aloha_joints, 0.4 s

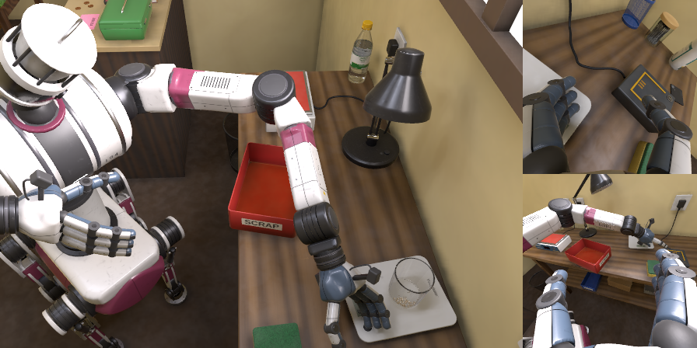R joints 159 60 77 144 85 25 -48, 477 -21 307, 40 84 -36, 90 -44 -1, 126, tips 0 -75 145, 23 74 147, 0 74 147, -23 74 147. L joints -57 144 -111 76 -113 -27 153, 889 185 68, 75 -28 -60, -11 -94 31, 98, tips 0 59 145, 23 -57 147, 0 -57 147, -23 -56 146. Torso joints 78. Camera 948 -162 881, -45 48 -75, 73 68 0
[-0.998, 2.518, -1.932, 1.334, -1.965, -0.476, 2.673, 0.78, 0.000, 0.059, 0.145, 0.023, -0.057, 0.147, 0.000, -0.057, 0.147, -0.023, -0.056, 0.146, 2.778, 1.054, 1.344, 2.510, 1.491, 0.441, -0.846, 1.00, 0.000, -0.075, 0.145, 0.023, 0.074, 0.147, 0.000, 0.074, 0.147, -0.023, 0.074, 0.147, 0.078]

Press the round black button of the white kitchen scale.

[-1.001, 2.517, -1.931, 1.338, -1.973, -0.476, 2.680, 0.79, 0.000, 0.060, 0.145, 0.023, -0.059, 0.147, 0.000, -0.059, 0.147, -0.023, -0.059, 0.147, 2.778, 1.053, 1.344, 2.508, 1.492, 0.441, -0.848, 1.00, 0.000, -0.075, 0.145, 0.023, 0.074, 0.147, 0.000, 0.074, 0.147, -0.023, 0.074, 0.147, 0.078]
